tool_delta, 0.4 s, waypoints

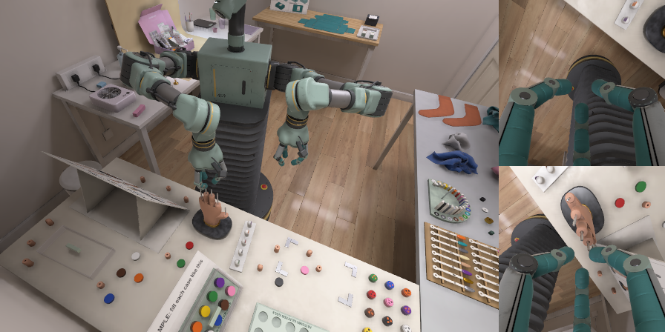R -95 593 483, 0 100 0, -100 0 -9, 22, tips 0 -19 146, 16 9 146, -17 10 146. L 155 570 564, 0 100 1, -78 1 -63, 28, tips 0 22 147, 19 -11 147, -19 -11 147. Base. Camera 844, 4 73 68, 100 -6 0

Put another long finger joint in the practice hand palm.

R372580439500499493501t500500500i500500499m500500500 L589581612499500474501i500500500m500500500 B500500500
